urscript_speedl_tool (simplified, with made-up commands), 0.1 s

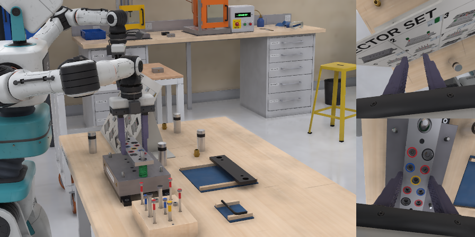R -149 521 1548, 0 100 0, 95 0 31, 56. L -233 418 2018, 0 100 0, 5 0 -100, 34. Base. Camera 636, -1 27 96, 100 3 0

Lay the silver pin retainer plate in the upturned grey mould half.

right: speedl(in_tool([-0.005, -0.002, 0.000, 0.00, 0.00, 0.00]), a=5)
right: rq_move(114)
left: speedl(in_tool([0.000, 0.000, 0.000, 0.00, 0.00, 0.00]), a=5)
left: rq_move(188)
set_base([0.000, 0.000, 0.00])
